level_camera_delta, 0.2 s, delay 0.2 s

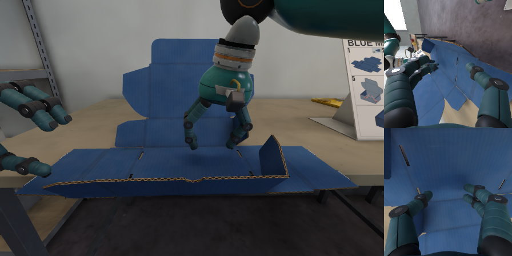R 42 147 292, -13 98 17, -99 -12 -5, 60, tips 0 -39 145, 12 38 147, -12 38 146. L -197 99 186, 87 50 -2, -50 87 3, 70, tips 0 44 145, 12 -43 147, -12 -43 146. Base. Head 0 22. Camera 973, 0 37 93, 100 0 0

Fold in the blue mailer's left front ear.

R494512508503501492501t500500500i500500500m500500500 L500541456500499494500t500500500i500500500m500501500
